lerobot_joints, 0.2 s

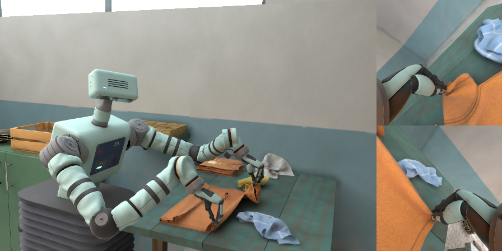R joints 65 28 -24 101 56 -116 80, 644 -109 840, 12 0 -99, 99 0 12, 0, tips 13 34 105, 19 43 106, 3 39 105. L joints 73 41 -25 88 67 -108 75, 699 203 884, 9 1 -100, -99 -9 -9, 0, tips 9 -40 103, 19 -40 105, 3 -40 105. Torso joints 122. Base. Camera 985 -1119 1324, -40 90 -16, 91 41 3
{"right_j1.pos": 64.6, "right_j2.pos": 27.5, "right_j3.pos": -24.4, "right_j4.pos": 100.6, "right_j5.pos": 56.5, "right_j6.pos": -115.7, "right_j7.pos": 80.5, "right_grip.pos": 0, "right_thumb_x.pos": 13.5, "right_thumb_y.pos": 33.9, "right_thumb_z.pos": 104.7, "right_index_x.pos": 18.6, "right_index_y.pos": 42.7, "right_index_z.pos": 105.7, "right_middle_x.pos": 3.0, "right_middle_y.pos": 38.5, "right_middle_z.pos": 105.3, "left_j1.pos": 73.2, "left_j2.pos": 41.3, "left_j3.pos": -24.8, "left_j4.pos": 87.8, "left_j5.pos": 66.7, "left_j6.pos": -107.7, "left_j7.pos": 74.7, "left_grip.pos": 0, "left_thumb_x.pos": 9.1, "left_thumb_y.pos": -40.5, "left_thumb_z.pos": 103.4, "left_index_x.pos": 18.7, "left_index_y.pos": -39.9, "left_index_z.pos": 104.8, "left_middle_x.pos": 2.8, "left_middle_y.pos": -40.2, "left_middle_z.pos": 105.2, "t1.pos": 121.7, "forward.pos": 0.0, "left.pos": 0.0, "turn_left.pos": 0.0}

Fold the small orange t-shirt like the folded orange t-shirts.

{"right_j1.pos": 63.6, "right_j2.pos": 27.9, "right_j3.pos": -24.7, "right_j4.pos": 103.2, "right_j5.pos": 55.0, "right_j6.pos": -115.7, "right_j7.pos": 81.1, "right_grip.pos": 0, "right_thumb_x.pos": 18.5, "right_thumb_y.pos": 72.6, "right_thumb_z.pos": 79.7, "right_index_x.pos": 14.6, "right_index_y.pos": 16.6, "right_index_z.pos": 90.4, "right_middle_x.pos": 5.4, "right_middle_y.pos": 25.0, "right_middle_z.pos": 96.7, "left_j1.pos": 71.7, "left_j2.pos": 43.0, "left_j3.pos": -23.7, "left_j4.pos": 93.0, "left_j5.pos": 69.1, "left_j6.pos": -110.2, "left_j7.pos": 76.5, "left_grip.pos": 0, "left_thumb_x.pos": 18.1, "left_thumb_y.pos": -74.9, "left_thumb_z.pos": 80.3, "left_index_x.pos": 14.2, "left_index_y.pos": -14.6, "left_index_z.pos": 89.4, "left_middle_x.pos": 4.9, "left_middle_y.pos": -27.2, "left_middle_z.pos": 96.9, "t1.pos": 121.8, "forward.pos": 0.0, "left.pos": 0.2, "turn_left.pos": 0.0}
